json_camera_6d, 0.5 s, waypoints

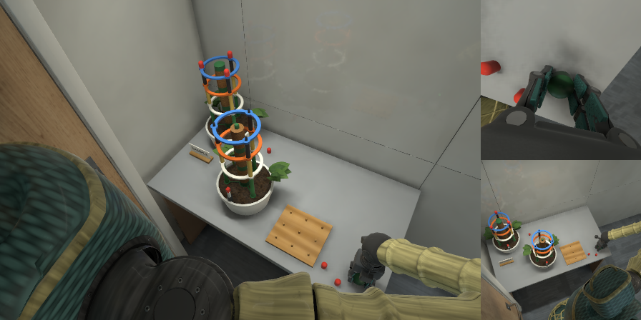R 397 387 972, 9 63 77, 91 26 -33, 41. Base. Camera 1051, -10 -63 -77
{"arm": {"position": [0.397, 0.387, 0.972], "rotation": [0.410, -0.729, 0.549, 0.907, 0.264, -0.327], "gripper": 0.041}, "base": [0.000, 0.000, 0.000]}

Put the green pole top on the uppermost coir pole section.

{"arm": {"position": [0.380, 0.324, 0.907], "rotation": [0.403, -0.731, 0.552, 0.911, 0.259, -0.322], "gripper": 0.031}, "base": [0.000, 0.000, 0.000]}
